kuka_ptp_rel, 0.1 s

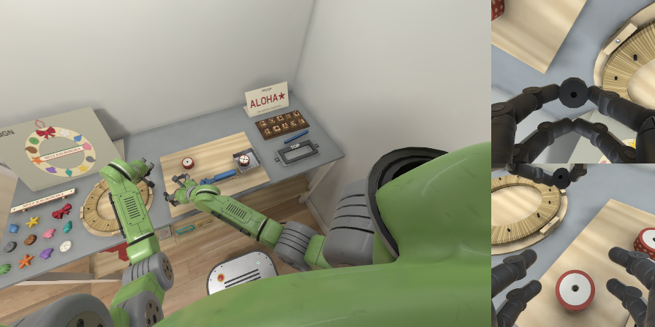R joints -40 -29 65 48 9 -36 99, 501 152 105, 61 51 -60, 64 -77 0, 71, tips 18 -43 147, 18 43 147, -18 43 147, -18 -43 147. L joints 8 1 21 88 154 89 91, 616 270 135, 57 7 -82, -49 83 -27, 24, tips 18 20 147, 18 -20 147, -18 -7 143, -18 7 142. Torso joints 800. Base. Camera 97 -22 832, 50 -17 -85, -33 -94 0

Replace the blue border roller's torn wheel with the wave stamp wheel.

R: PTP_REL {A1 0.05, A2 0.77, A3 -0.76, A4 -0.63, A5 -0.11, A6 0.72, A7 -0.30}
L: GRIP(8.6)
